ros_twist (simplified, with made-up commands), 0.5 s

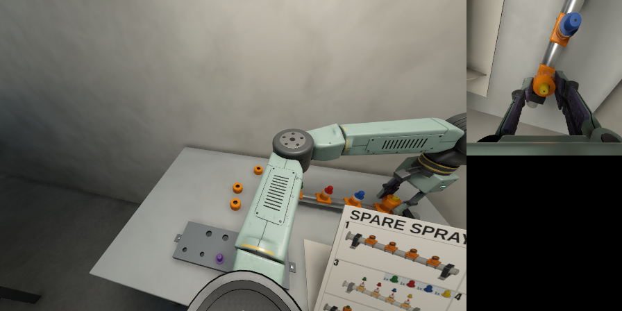R 592 -443 110, 0 0 -100, 96 29 0, 38. Base. Camera 239 13 533, 75 11 -65, 15 -99 0

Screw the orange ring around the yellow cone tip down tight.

twist: {linear: {x: -0.002, y: -0.002, z: 0.002}, angular: {x: 0.00, y: -0.01, z: 0.01}}
gripper: {position: 0.056}
cmd_vel: {linear: {x: 0.000, y: 0.000}, angular: {z: 0.000}}
